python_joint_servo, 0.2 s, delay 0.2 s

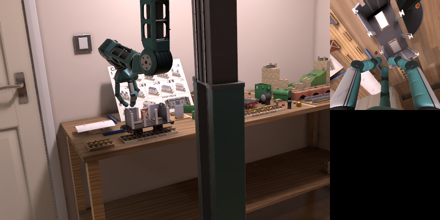R joints 56 -4 110 -42 -98 -110, 165 -270 146, -7 2 -100, 72 69 -4, 18, tips 0 -17 153, 15 9 153, -15 8 153. Torso joints 843. Base. Camera 263 1100 436, -17 -96 -24, -98 19 -7
arm.servo_j([0.979, -0.074, 1.928, -0.739, -1.706, -1.928])
arm.gripper.move(0.018)
arm.move_thumb(0.000, -0.017, 0.153)
arm.move_index(0.015, 0.009, 0.153)
arm.move_middle(-0.015, 0.008, 0.153)
torso.move(0.843)
base.move(0.000, 0.000, 0.000)

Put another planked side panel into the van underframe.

arm.servo_j([1.082, 0.124, 1.794, -0.559, -1.460, -2.319])
arm.gripper.move(0.024)
arm.move_thumb(0.000, -0.020, 0.153)
arm.move_index(0.018, 0.010, 0.153)
arm.move_middle(-0.018, 0.010, 0.153)
